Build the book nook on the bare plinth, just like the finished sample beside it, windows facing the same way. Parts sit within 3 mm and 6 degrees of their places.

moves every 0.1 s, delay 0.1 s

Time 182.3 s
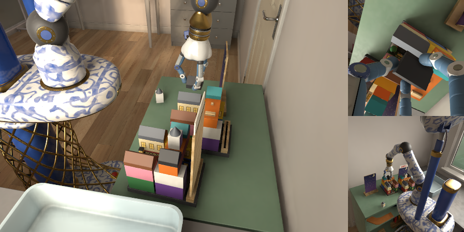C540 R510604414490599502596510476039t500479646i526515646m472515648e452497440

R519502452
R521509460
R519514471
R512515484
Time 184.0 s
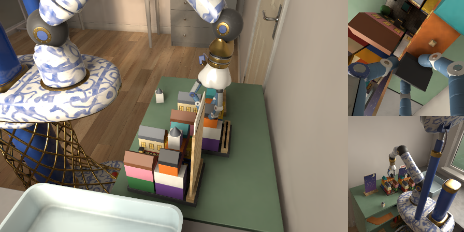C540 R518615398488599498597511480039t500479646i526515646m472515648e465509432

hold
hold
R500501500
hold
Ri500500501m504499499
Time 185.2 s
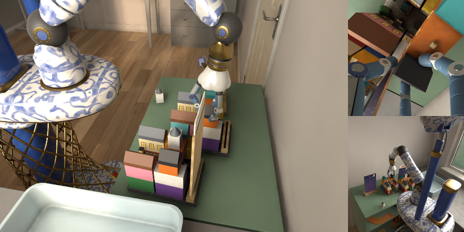C540 R518616398488599498597511480046t500474646i528516645m468517648e465510432

Rt500486500i516510501m496504499
Rt500491500i516510501m498502499
Ri513508501m500500499
Ri511507501m501500499
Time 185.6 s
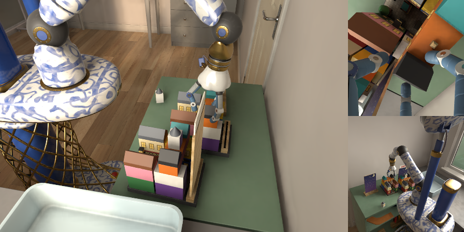C540 R518616398489599498597511480066t500461647i538522645m465520647e465510432

hold
hold
Ri506504501
hold
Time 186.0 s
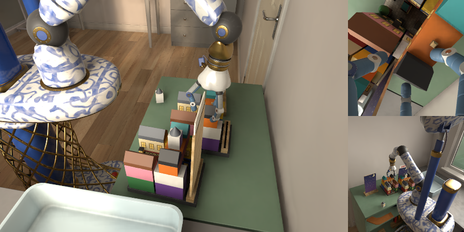C540 R518616398489599499597510480070t500461647i543525646m466520646e465509431

Ri503503501
Ri502502502
Ri501501502
R500501500t500503500i500500501m502499500
R500496500t500505500i494496500m504497500
R499489500500500500500t500505500i490494500
R497479503t500504500i490494500m504498500
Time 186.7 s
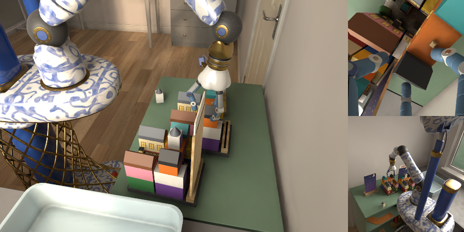C540 R519615398489599499597511480063t500464647i540523647m468518647e464508432

R492475508500499500500t500501500m501500500
R484479520500497500500t500506499i495497499m507496499
R476486532501496501500t500501500i498499499m501499500
R471494540501495501500t500502499i496498499m502499499
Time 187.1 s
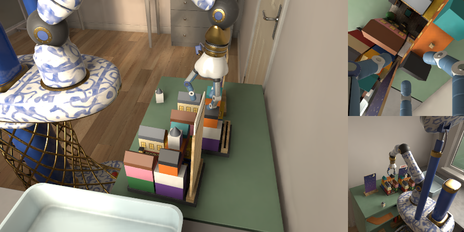C540 R514606404490599499598510482050t500469646i531518647m473516646e456500436

R469500544501494501500t500498500i498498500m498501500
R469506545501494501500e477486519
R470509545500494501500t500498501m499501501
R471512546500494501500
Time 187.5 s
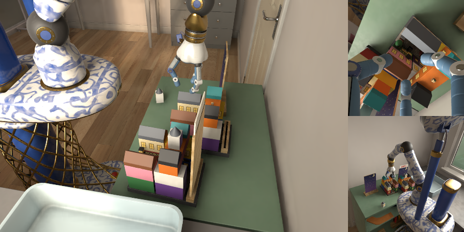C540 R501607423489599499599510491049t500468646i529516646m472516646e445493443

R471515545501494501500
R472517545501494501500
R473519545501494501500
R475521544501494500500
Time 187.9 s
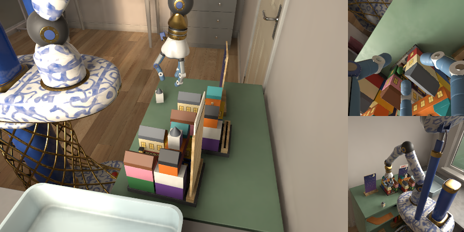C540 R490613443489599498599511500050t500467647i529516646m471517647e441492450

R476524543501495500500
R477527542501495501500
R479530540502495501500
R484531532502496500500
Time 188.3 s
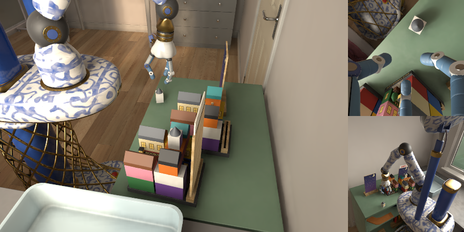C540 R480624461488599498599512508050t500467647i529516646m472517647e442495458

R488529523501497500500
R493523513
R498515506
R500507501
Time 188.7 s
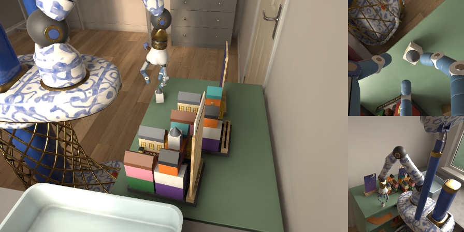C540 R475636470488599498599512512050t500467647i529516646m472517647e447501464

hold
hold
hold
R500500500
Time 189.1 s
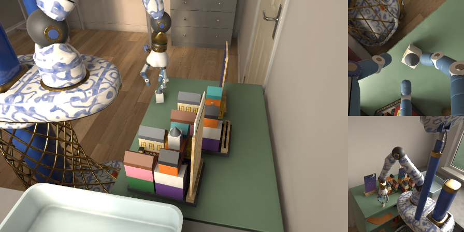C540 R476637470488599499599512512050t500467647i529516646m472517647e448501464

R500501500
R499506500
R499512499
R500517499
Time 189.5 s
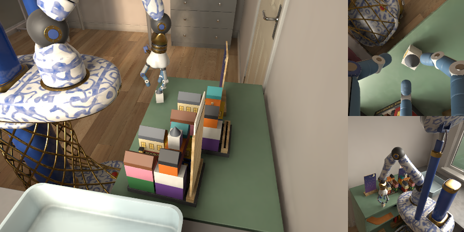C540 R475640470488599499599512511050t500467647i529516646m472517647e450503464

R500520500
R500522500
R500521500500500500500
R500515500
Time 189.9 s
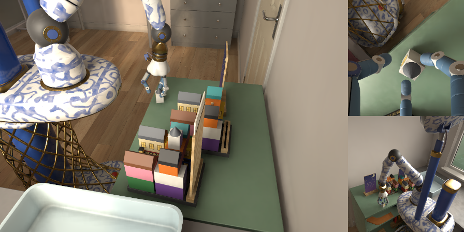C540 R475649470488599498599512512050t500467647i529516646m472517647e456510466

R500508500
R500503500
R500501500
hold
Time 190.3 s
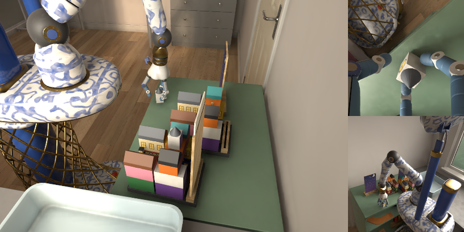C540 R475651470488599499599512512050t500467647i529516646m472517647e458511466

hold
Rt500509501i494497501m506496500
Rt500506502
Rt500506502i494497500m506496500
Rt500509500i496498500
Rt500511499
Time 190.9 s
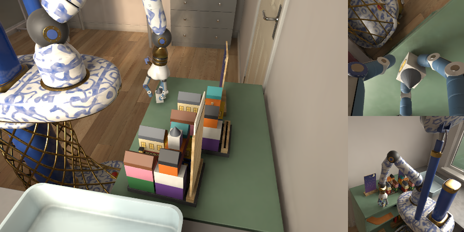C540 R475651470488599499599512512037t500474649i524513647m477513647e458511466

Rt500511498i496498499m503499499
Ri494498498m504499498
Ri493498497m506499498
Ri493498497m506499498
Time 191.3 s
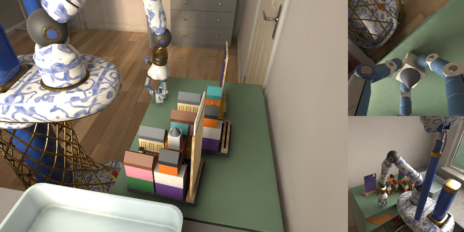C540 R475651470488599499599512512028t500486647i522512647m478512647e458511466

Rt500502499i492498497m507499499
Rt500503498m508499498
hold
R500499500
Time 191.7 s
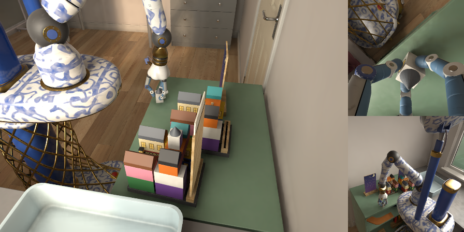C540 R475651470488599499599512512027t500486646i522512646m478513647e458511466

R500494500
R500487499
R501474496500501500500
R504462491
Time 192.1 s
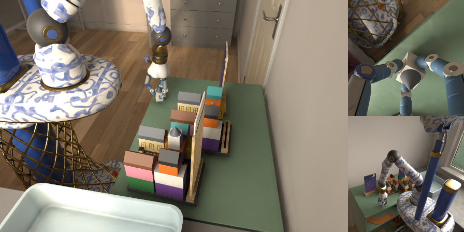C540 R475647470488599499599512512027t500487646i522512646m478513647e454507465

R508456483500502500500
R512456475500504501500e477475482
R517459469500505501500e481479481
R520461467499506500500e486483479
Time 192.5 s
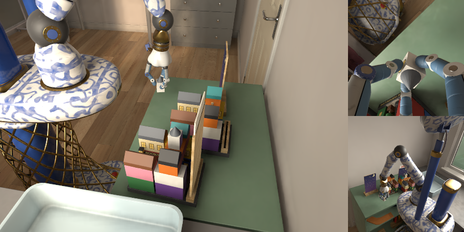C540 R480627460488599500599512506027t500487646i522512646m478513647e444496457

R523464464499506500500e490488479
R525467463499506500500
R526470462499506500500
R528472462500506500500
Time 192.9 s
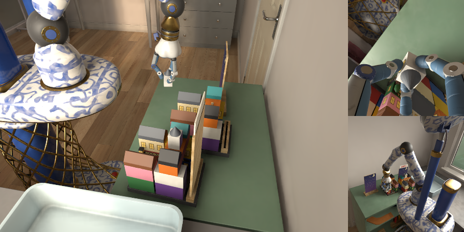C540 R489614446488599500599512498027t500487646i522512646m478513647e441491448

R530475462500507500500
R532477462499507500500
R535480462499507500500
R537483463500507500500
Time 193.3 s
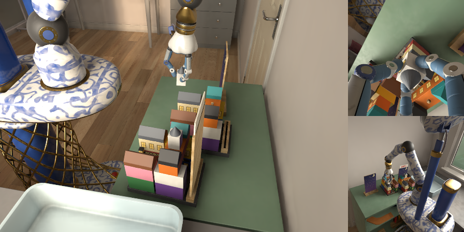C540 R503602427488599501598512487027t500487646i522512646m478513647e446493443

R538489464500508500500
R537496466499507500500
R531506473499505500500
R524514482500504499500
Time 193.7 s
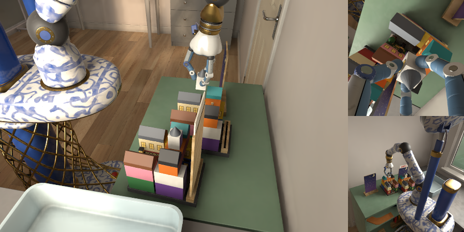C540 R517599414487599502597513478027t500487646i522512646m478513647e458502438

R514516491
R506513496
R501507499
hold
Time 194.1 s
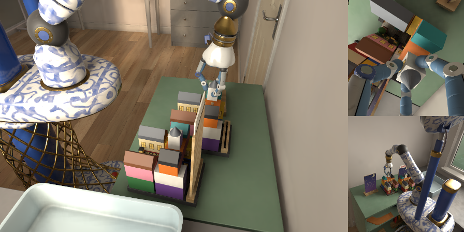C540 R522605410488599503596512475027t500487646i522512646m478513647e462506436

hold
hold
R500505500498502498500
R501510500496503496500
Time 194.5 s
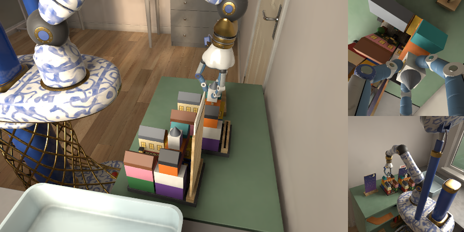C540 R522606410489599502596511474027t500487646i522512646m478513647e462506436

R500510501
R500508501
R500507500
R500506500
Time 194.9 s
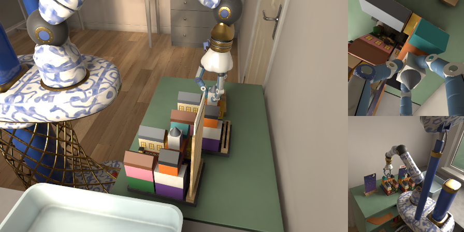C540 R522610410492600499596508473027t500487646i522512646m478513647e462506438

hold
R499501500
hold
hold
